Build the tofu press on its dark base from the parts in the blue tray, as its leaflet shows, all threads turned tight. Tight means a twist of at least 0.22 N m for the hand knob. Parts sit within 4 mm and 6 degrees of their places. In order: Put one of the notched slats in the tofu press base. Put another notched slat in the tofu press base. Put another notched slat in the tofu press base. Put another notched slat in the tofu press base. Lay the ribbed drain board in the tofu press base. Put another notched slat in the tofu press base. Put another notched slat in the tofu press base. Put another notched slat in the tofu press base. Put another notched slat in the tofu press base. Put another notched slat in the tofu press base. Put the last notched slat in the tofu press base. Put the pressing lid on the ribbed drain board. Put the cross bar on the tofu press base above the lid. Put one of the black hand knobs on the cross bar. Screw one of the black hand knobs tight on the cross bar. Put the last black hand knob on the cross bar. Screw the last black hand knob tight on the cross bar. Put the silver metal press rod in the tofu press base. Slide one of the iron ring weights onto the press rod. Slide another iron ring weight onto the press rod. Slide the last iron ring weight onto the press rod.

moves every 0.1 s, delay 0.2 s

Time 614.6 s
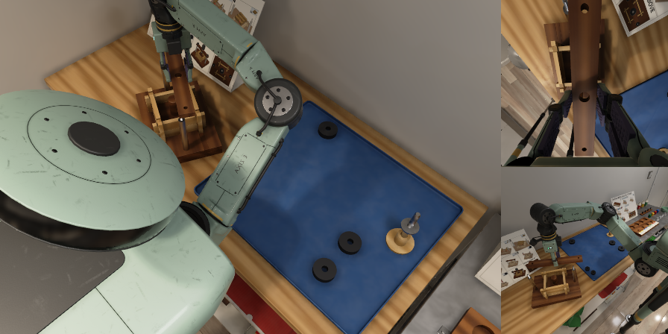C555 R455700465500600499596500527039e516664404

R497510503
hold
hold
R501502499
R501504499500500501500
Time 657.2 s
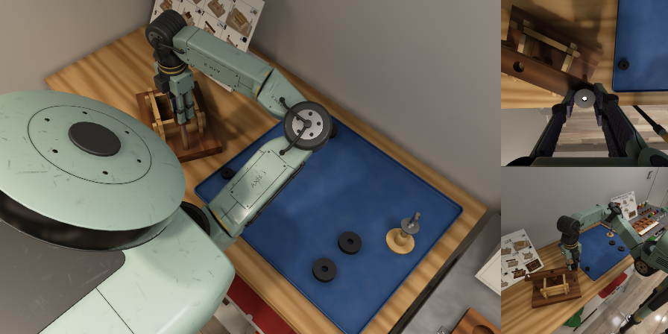C555 R459711443500600500561500421031e532668392

R500501499501534501500
R500501500501515501500
R500501500500504500500
hold
hold
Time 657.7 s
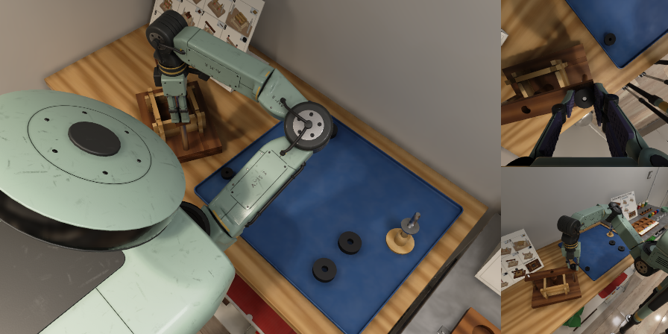C555 R459711442500600500504500400032e532668392

R499501500500501500517
hold
hold
hold
hold
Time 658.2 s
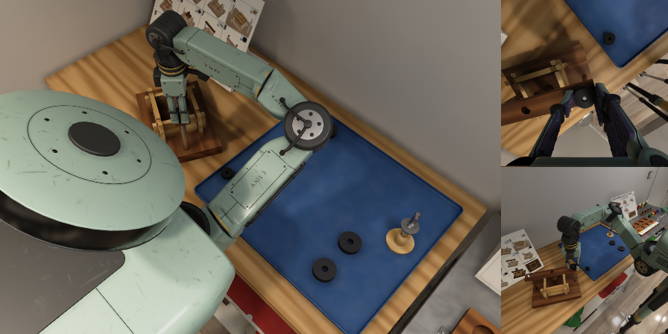C555 R459712442500600500504500400039e532668392

hold
R500497500
R501484500
R501471499500498500500e495492499
R502469498500494500500
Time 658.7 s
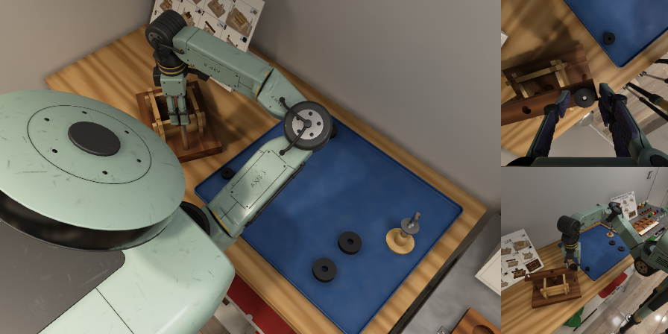C555 R459711442500600500503500400049e532667392

R504477497500490500500
R508488496500486500500
R509496495500482500500
R510500494500480499500
R509501494500480499500
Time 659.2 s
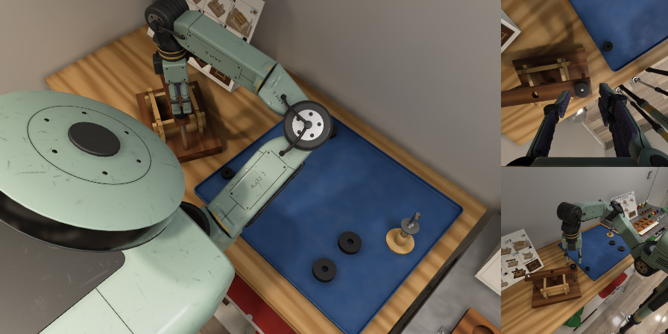C555 R461699441500600500520500402049e531665391

R509500494500480500500e507514502
R509500495499481500500
R510501495499481500500e507508497
R509500494500481500500e507498489
R509500493500480499500e507499490
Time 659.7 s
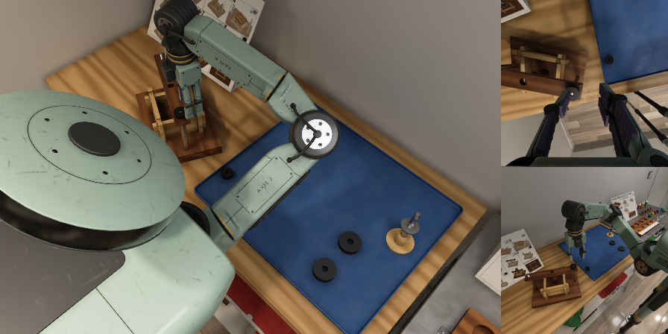C555 R466699438500600500553500415049e535672391

R509500494500480499500e506504494
R510500495500480500500e506500490
R510500495500481500500e506498489
R510500494500481500500e506498489
R509500494500481500500e505496488
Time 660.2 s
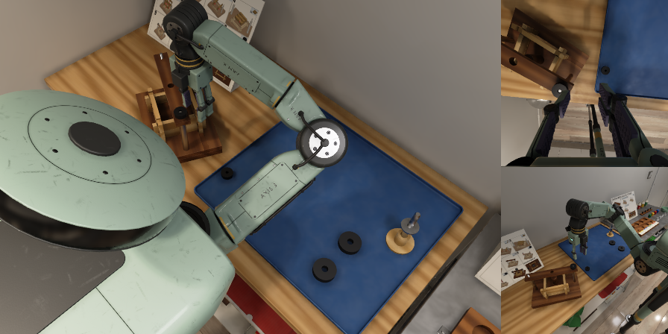C555 R471699435500600500580500440049e539672386

R509500495499480500500e505499490
R509500494499480500500e505505495
R509502494500481500500e506501490
R510505494500481499500e506500488
R510511494500480499500e508505489
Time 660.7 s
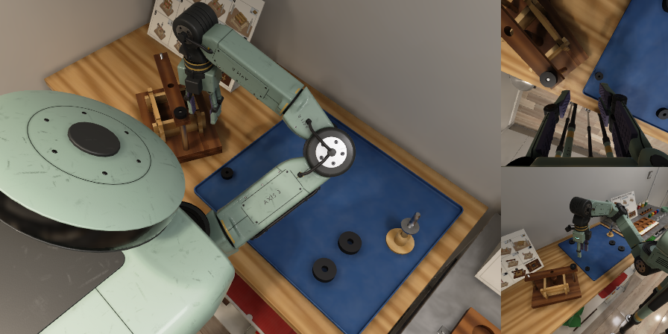C555 R475699432499600500595500468049e542672381

R509520495500480500500e509507488
R509529495500481500500e511509485
R509535494500481500500e511509483
R510539494500480500500e512517486
R510539494500480500500e511516486
